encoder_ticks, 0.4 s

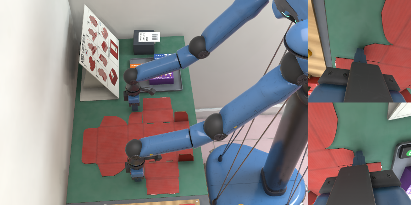R joints -7 35 40 0 -76 6, 614 -149 12, 0 0 -100, 1 -100 0, 0. L joints 1 33 45 0 -78 -1, 609 229 12, 0 0 -100, 1 -100 0, 0. Torso joints 759. Base. Camera 548 1071 1529, -1 -64 -77, -100 5 -3
1967,2451,2505,2049,1186,2120,0,2065,2421,2559,2050,1164,2039,0,759,0,0,2048

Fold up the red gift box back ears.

1955,2442,2520,2049,1181,2144,0,2062,2425,2551,2050,1168,2031,0,759,0,0,2048
